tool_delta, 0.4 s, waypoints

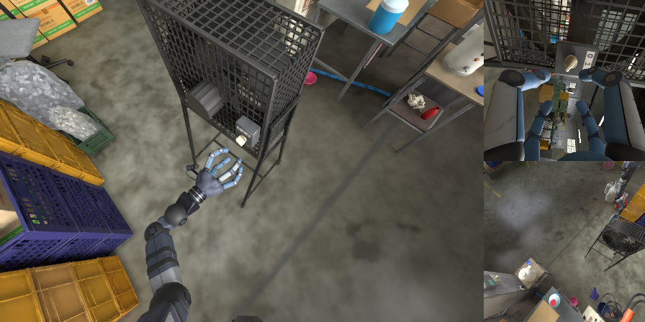R -34 645 251, 67 6 74, 48 -80 -37, 67, tips 0 -41 146, 42 0 147, 0 42 146, -42 0 146. Base. Head 44 69. Camera 1659, 0 93 36, 100 0 0

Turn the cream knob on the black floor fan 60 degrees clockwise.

R525491503497507485501t500500500i500500500m500500500r500500500
